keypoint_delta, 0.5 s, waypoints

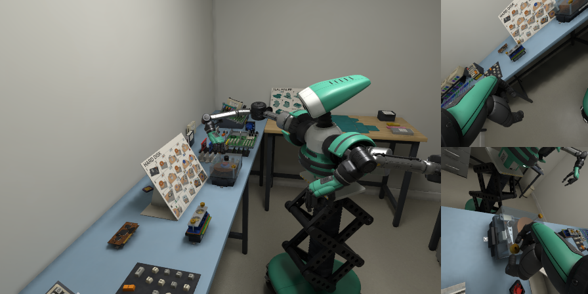R -20 655 1546, 0 100 0, 64 0 -77, 16, tips 17 25 106, 17 69 108, 6 43 74, -10 40 66, -21 39 60. L 308 538 785, 1 100 1, 97 -1 -25, 21, tips 15 -22 125, 15 -72 126, 7 -43 74, -10 -40 66, -21 -39 60. Base. Camera 762, -1 37 93, 100 2 0

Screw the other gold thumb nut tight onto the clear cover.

R500500500505501494496501506t501505500i501495500m500500499r500500500l500500500 L500500500496500501504500498t500500500i500500500m500500500r500500500l500500500 B500500500
